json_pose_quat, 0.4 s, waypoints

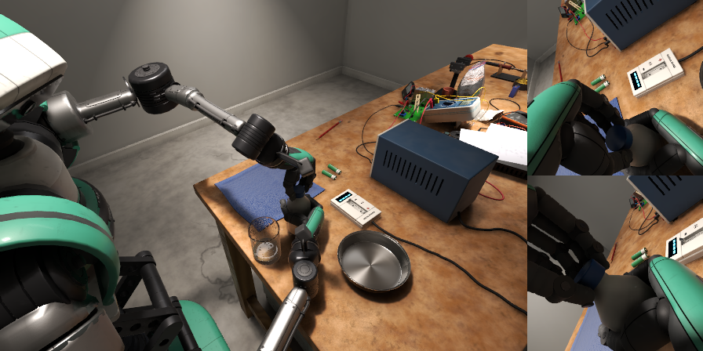R 511 -110 75, 6 100 -6, 100 -6 1, 11, tips 16 24 122, 21 56 124, 7 45 122, -12 53 120, -28 67 109. L 507 -147 133, 0 1 -100, -99 -17 0, 22, tips 15 -24 124, 21 -63 125, 4 -60 125, -12 -55 122, -27 -58 109. Camera 197 -520 594, 39 66 -64, 82 -56 -9
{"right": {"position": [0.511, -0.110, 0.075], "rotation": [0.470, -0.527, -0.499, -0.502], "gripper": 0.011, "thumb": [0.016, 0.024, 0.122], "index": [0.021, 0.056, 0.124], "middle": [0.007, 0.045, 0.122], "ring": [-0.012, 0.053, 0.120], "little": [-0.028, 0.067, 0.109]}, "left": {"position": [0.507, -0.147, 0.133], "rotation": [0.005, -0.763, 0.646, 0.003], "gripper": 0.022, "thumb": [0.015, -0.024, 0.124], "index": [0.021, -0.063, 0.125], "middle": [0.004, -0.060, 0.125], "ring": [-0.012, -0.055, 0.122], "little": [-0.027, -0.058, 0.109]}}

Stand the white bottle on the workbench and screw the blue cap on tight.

{"right": {"position": [0.511, -0.110, 0.074], "gripper": 0.000, "thumb": [0.019, 0.063, 0.107], "index": [0.020, 0.031, 0.114], "middle": [0.005, 0.039, 0.119], "ring": [-0.012, 0.051, 0.120], "little": [-0.028, 0.064, 0.109]}, "left": {"position": [0.506, -0.149, 0.131], "rotation": [0.003, -0.440, 0.898, 0.005], "gripper": 0.008, "thumb": [0.017, -0.046, 0.119], "index": [0.020, -0.049, 0.121], "middle": [0.005, -0.053, 0.123], "ring": [-0.012, -0.056, 0.122]}}
